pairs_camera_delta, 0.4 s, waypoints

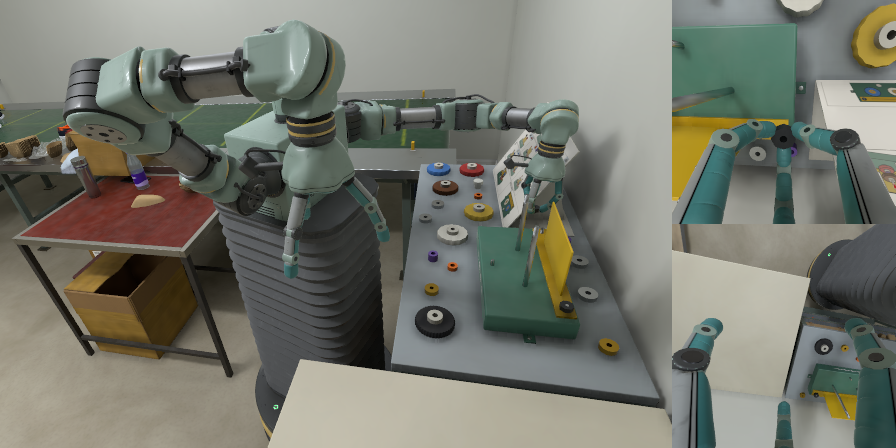R -14 17 590, 10 83 54, 55 -50 67, 142, tips 0 -82 147, 71 41 147, -71 41 147. L 537 -47 1099, -1 86 51, -28 -49 83, 21, tips 0 18 146, 17 -9 146, -17 -10 145. Base. Camera 736, -10 -84 -54

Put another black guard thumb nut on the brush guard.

R: position x=-1 y=+0 z=+0 | L: position x=+25 y=+15 z=-14 rotation rx=-0.3 ry=-4.4 rz=-3.6 grip=-15 thumb thumb_x=+0 thumb_y=-11 thumb_z=-5 index index_x=-14 index_y=+9 index_z=-7 middle middle_x=+14 middle_y=+8 middle_z=-7 | base forward=+0 left=+0 turn_left=+0.0
